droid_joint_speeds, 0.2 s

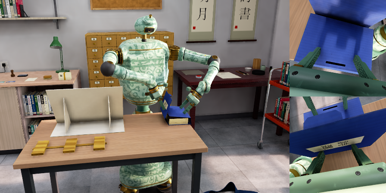R joints 93 23 -112 120 -133 56 17, 356 24 101, 10 43 -90, 97 -25 -1, 74. L joints 83 56 -108 104 -73 53 -94, 391 162 68, -17 -65 -74, -97 25 0, 91. Torso joints 352. Base. Camera 1808 -616 672, -90 32 -30, 34 94 -1

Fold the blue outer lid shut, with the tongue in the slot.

[-0.30, -0.03, 0.12, -0.15, -0.34, -0.28, 0.16, 0.33, 0.00, 0.00, 0.00, 0.00, 0.00, 0.00, 0.00, 0.17, 0.000, 0.000, 0.000, 0.00]
